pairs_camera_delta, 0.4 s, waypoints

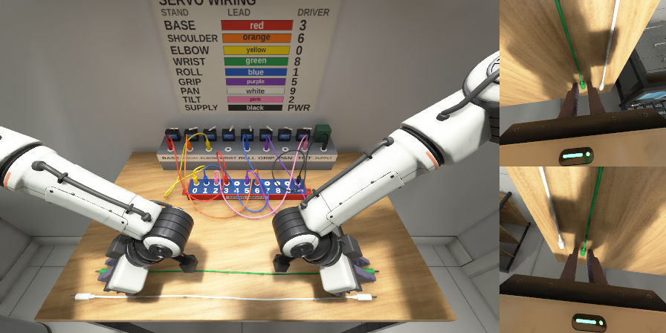R 255 229 459, 71 49 51, 0 -72 70, 21. L -310 228 460, -71 48 51, -1 72 -70, 21. Base. Head 0 46. Camera 1305, 0 -70 -72

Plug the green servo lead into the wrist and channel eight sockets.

R: position x=+0 y=+1 z=+2 rotation rx=+0.0 ry=-0.2 rz=+0.2 grip=-21 | L: position x=+0 y=+3 z=+3 rotation rx=-0.1 ry=+0.3 rz=-0.3 grip=-21 | base forward=+0 left=+0 turn_left=+0.0
